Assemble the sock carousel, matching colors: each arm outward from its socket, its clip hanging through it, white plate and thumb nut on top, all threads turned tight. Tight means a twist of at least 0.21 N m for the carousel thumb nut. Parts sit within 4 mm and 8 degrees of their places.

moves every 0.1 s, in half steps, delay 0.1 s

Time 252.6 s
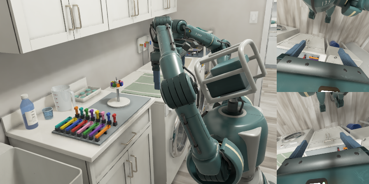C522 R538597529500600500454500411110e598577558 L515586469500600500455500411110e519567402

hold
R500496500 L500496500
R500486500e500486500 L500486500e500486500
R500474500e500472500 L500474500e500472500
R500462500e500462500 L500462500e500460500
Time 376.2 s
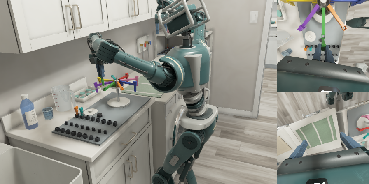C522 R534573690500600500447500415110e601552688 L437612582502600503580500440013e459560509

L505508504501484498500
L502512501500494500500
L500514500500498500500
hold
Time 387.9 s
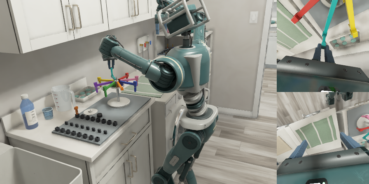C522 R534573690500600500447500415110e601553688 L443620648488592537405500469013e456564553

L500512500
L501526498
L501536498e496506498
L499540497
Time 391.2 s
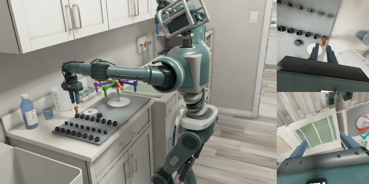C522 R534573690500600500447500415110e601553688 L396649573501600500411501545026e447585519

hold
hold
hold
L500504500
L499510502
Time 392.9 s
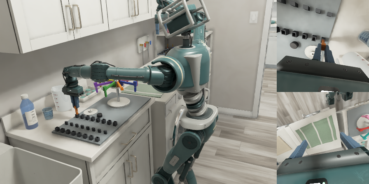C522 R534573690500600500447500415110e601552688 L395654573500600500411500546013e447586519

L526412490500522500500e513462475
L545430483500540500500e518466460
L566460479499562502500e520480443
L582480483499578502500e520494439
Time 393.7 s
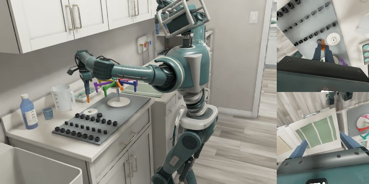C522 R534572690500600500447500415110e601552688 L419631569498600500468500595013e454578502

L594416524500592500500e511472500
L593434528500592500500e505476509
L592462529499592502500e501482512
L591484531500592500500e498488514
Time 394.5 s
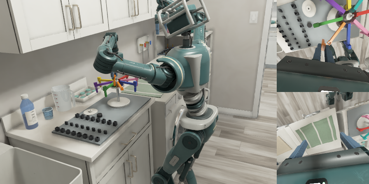C522 R534573691500600500447500415110e601553688 L457612580497600503585501553013e456570504

L531506505501528498500
L514508504501512498500
L504510502
L500512500
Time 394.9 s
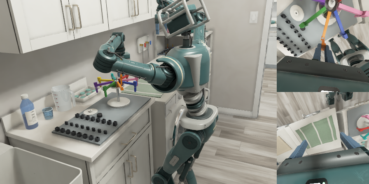C522 R534573690500600500447500415110e601552688 L465613582499600504595500531013e456570505

L498510499500500500500
hold
hold
hold
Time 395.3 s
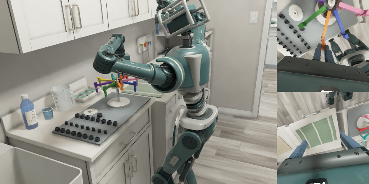C522 R534573690500600500447500415110e601552688 L464615582499600504595500531013e455571505

L499502497
L499504497502500501500
L499512497
L498518499
L498522499
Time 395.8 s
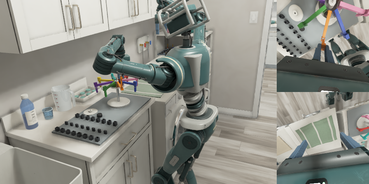C522 R534573690500600500447500415110e601552688 L464617581499600505595500531013e455572504

L500522500
L500516500
L499508502
hold
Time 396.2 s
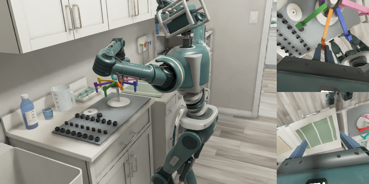C522 R534573690500600500447500415110e601553688 L464621581499600505595500531013e455574504

hold
L500500500
hold
L500502500
L500506500
L500512500
L500524500
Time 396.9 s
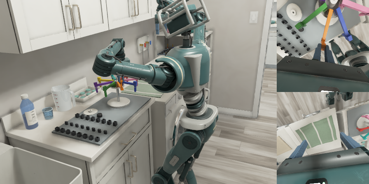C522 R534573690500600500447500415110e601552688 L464621581499600505595500531013e454574504

L501536503
L501540503
L499536502e497508501
L499524502
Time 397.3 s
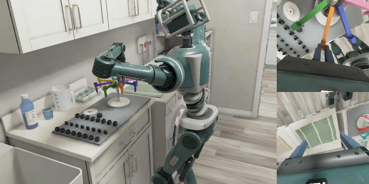C522 R534573690500600500447500415110e601552688 L464628582499600505595500531013e453577505

L500512500500500500513
L500504500
hold
hold
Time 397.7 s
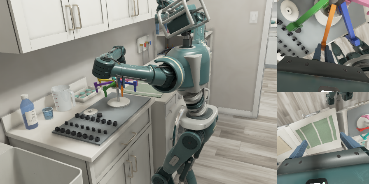C522 R534573691500600500447500415110e601553688 L464631582499600505595500531013e453577505

hold
hold
hold
hold
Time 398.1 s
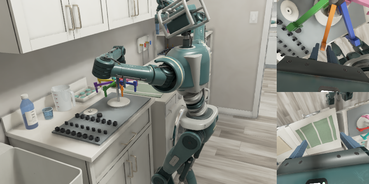C522 R534573690500600500447500415110e601553688 L464631582499600505595500531026e453577505

L500498500
L500486500
L500474500
L493472501500494500500
L484476502498484499518
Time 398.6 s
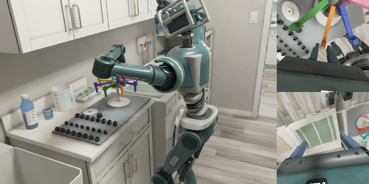C522 R534573690500600500447500415110e601553688 L464629582499600505595500531026e454576505

L465486504496466498500
L447494505496448498500
L429500508495428496500e498492514
L417502510493416495500e496490520
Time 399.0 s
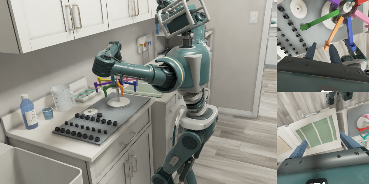C522 R534573691500600500447500415110e601553688 L457625583499600503585500552044e453575506

L412504512494410493500e493494525
L410512511495410491500e492500529
L409534513497410492500e489508530
L410558515499408493500
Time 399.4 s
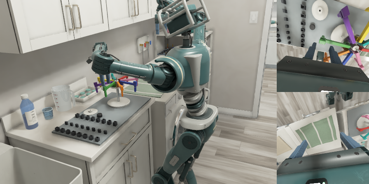C522 R534573691500600500447500415110e601553688 L439626584504600499538499593044e452574511

L413582514499410493500
L416598513501414492500
L429602513502428495500e484540532
L445596511502446496500
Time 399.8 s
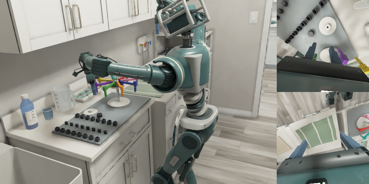C522 R534573691500600500447500415110e601553688 L420642587510600502473500596044e448581518

L468576508501468498500
L485556504503484499500
L495534502502494501500
L498518499
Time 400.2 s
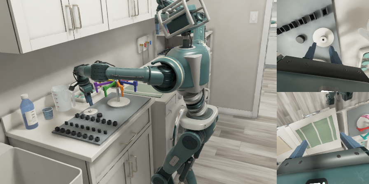C522 R534573691500600500447500415110e601553688 L412659588511599506448500585044e446588522

L500508500
L500504500
hold
hold
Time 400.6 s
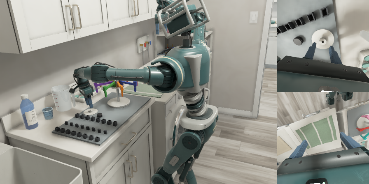C522 R534573691500600500447500415110e601553688 L412661588510599506447500585044e446589523

L500500500
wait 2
L500502500
L501504498
L501514498
L501524498
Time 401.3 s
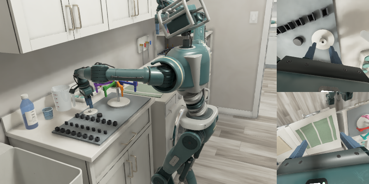C522 R534573691500600500447500415110e601553688 L412662588510599506447500585044e446589522

L501532498
L500534500
L500526500e498508505
L500514500e500498504
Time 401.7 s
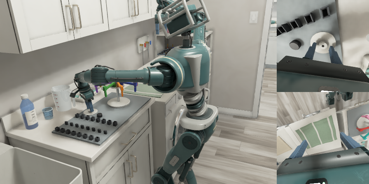C522 R534573690500600500447500415110e601553688 L412668588510599506447500585044e445592523

L500506500
hold
hold
L500498500500500500460
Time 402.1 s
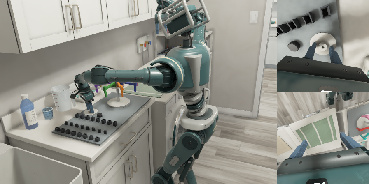C522 R534573691500600500447500415110e600553688 L412670588510599506447500585044e445592524

L500500500500500500460
L500500500500500500460
L500500500500500500466
hold
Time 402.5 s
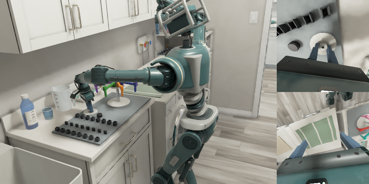C522 R534573690500600500447500415110e600553688 L412670588510599506447500585027e445592524

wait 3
L500490500
L500478500
L502474496
L504472491
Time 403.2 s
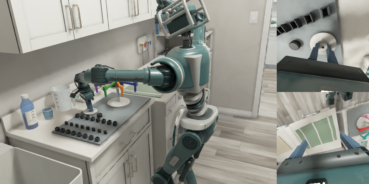C522 R534573690500600500447500415110e600553688 L412668588510599506447500585026e445591523

L508454482
L514430473
L522406466e516458453
L528392462e520454450
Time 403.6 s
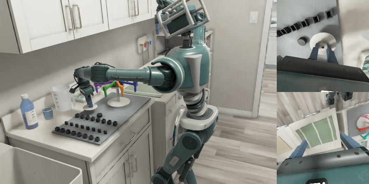C522 R534573691500600500447500415110e600553688 L414658584510599507447500585026e447587518

L530382467e521456457
L533382480e520460469
L551394503e516460488
L571412527e513460506
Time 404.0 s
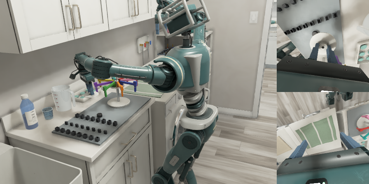C522 R534573690500600500447500415110e601552688 L420634578510599507447499585026e451578508

L584438557e505462528
L588456578e500464550
L584470593e498464569
L577474599e500466581
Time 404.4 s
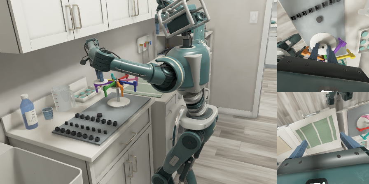C522 R534572690500600500447500415110e601552688 L437619589510599506447500585026e453570513

L566476594e502470584
L554480585e507476578
L540488563
L525494542
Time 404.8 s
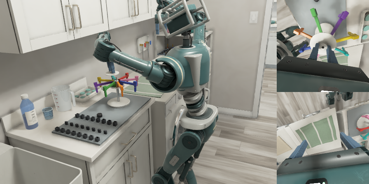C522 R534573691500600500447500415110e601552688 L451614609510599506447500585026e453563530

L511502520
L504508506
L500512500
L500514500
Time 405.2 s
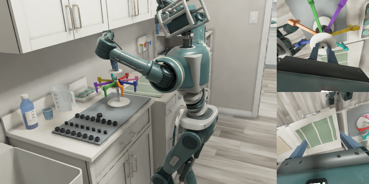C522 R534573690500600500447500415110e601553688 L454614615510599507447500585026e454563535

L500510500
hold
L498502499
hold
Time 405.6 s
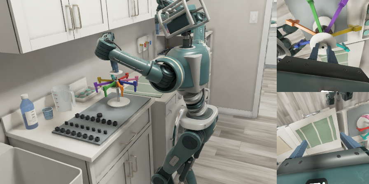C522 R534573691500600500447500415110e601553688 L454616615510599507447500585026e453564535

hold
L500498500
hold
hold
L502504501
